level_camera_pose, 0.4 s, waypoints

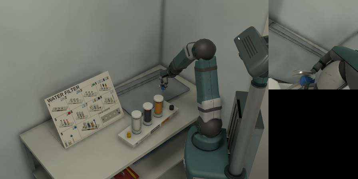R 163 1181 1582, -2 100 1, -28 -2 96, 11, tips 16 29 124, 16 66 125, 7 45 63. Base. Camera 1378, -1 61 79, 100 1 0
R541795645498600501472498596011t500500500i500500500m500500500 B500500500

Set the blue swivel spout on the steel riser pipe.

R541795645498600501472498596020t500493500i500507500m500499503
